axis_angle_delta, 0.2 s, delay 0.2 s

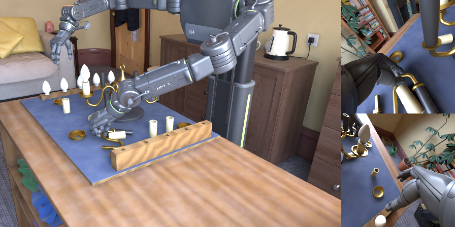R 543 -397 199, 0 1 -100, 91 41 0, 73, tips 12 -3 105, 20 82 106, 5 82 105, -8 34 56, -18 32 50. L 614 2 33, -16 -20 -97, -79 61 0, 4, tips 13 -30 105, 22 -46 107, 6 -47 105, -8 -35 47, -19 -35 43. Base. Camera 1094 820 521, -64 -65 -40, -73 69 4

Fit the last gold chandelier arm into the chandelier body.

right gripper: 7.3; thumb: 0.0 -0.1 0.0; middle: 0.0 0.1 0.0; little: 0.0 0.0 0.0
left position: -1.8 -0.4 0.0; rotation: 0.01 0.00 -1.00 11.4; gripper: 0.0; thumb: 0.4 -2.1 -0.8; index: -0.4 1.3 -0.5; middle: -0.1 0.9 -0.4; ring: 0.0 0.0 0.0; little: 0.0 0.0 0.0
base: 0.0 0.0 0.0
